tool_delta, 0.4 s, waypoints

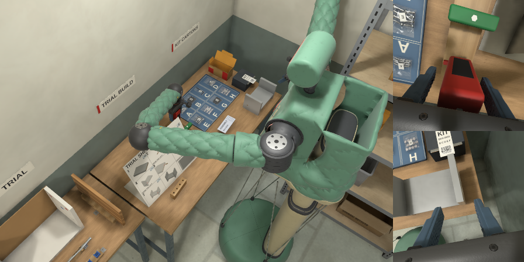R 602 1576 1570, -40 86 31, 60 0 80, 50. L -65 1605 1281, 1 100 0, -59 0 -81, 70. Base. Camera 2596, 3 81 59, 100 -4 0

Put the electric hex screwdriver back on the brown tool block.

R501501499500500500500 L500500500500500500500 B500500500
